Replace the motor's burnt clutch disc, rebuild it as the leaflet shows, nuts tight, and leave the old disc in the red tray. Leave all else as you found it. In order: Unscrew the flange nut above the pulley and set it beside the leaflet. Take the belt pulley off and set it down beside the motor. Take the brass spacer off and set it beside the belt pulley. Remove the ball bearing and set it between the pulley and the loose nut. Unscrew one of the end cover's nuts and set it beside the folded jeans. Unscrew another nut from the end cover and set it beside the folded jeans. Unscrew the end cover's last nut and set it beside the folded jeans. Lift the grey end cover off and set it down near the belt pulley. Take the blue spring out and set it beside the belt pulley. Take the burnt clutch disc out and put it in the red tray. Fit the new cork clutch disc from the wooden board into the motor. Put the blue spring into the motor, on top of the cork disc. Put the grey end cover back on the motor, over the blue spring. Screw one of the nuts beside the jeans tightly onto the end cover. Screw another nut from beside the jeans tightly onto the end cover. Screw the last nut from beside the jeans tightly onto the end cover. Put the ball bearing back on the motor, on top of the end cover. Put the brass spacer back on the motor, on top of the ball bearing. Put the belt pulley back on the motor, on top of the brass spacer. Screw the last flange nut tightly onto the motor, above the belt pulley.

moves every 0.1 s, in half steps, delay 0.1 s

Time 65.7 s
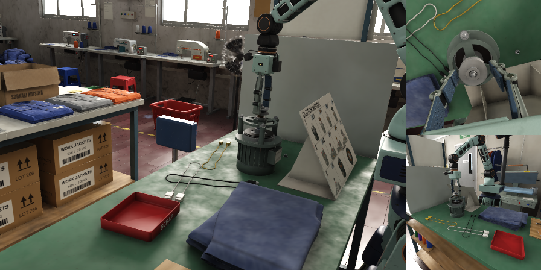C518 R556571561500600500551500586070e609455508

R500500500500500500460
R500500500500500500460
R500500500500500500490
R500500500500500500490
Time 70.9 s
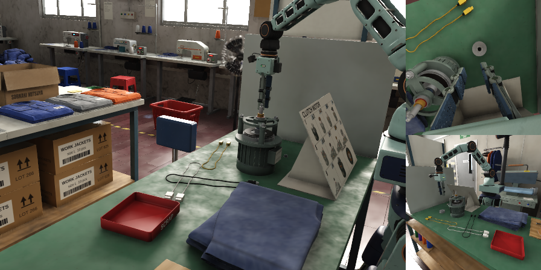C518 R564574598500600500551500586034e606468528

R481434415
R480448404
R478464398
R477480396
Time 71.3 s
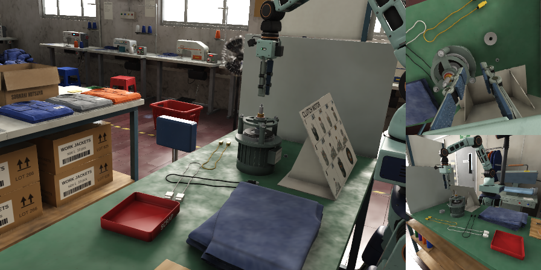C518 R560559580499600501551500586034e610457514

R480502413
R488528446
R493536477
R497522492
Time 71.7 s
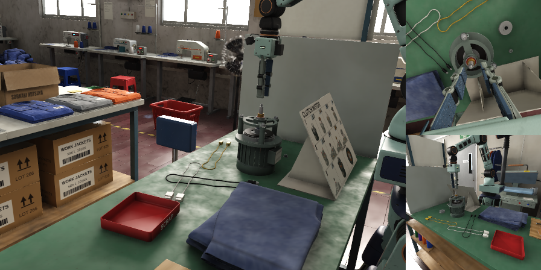C518 R556559562500600501552500586034e613452505

hold
R500498500
hold
R499512502
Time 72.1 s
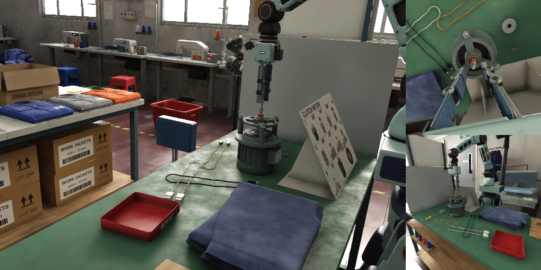C518 R556561561500600500551500586034e612452505

R500534500
R500550500
R500552500
R501540498
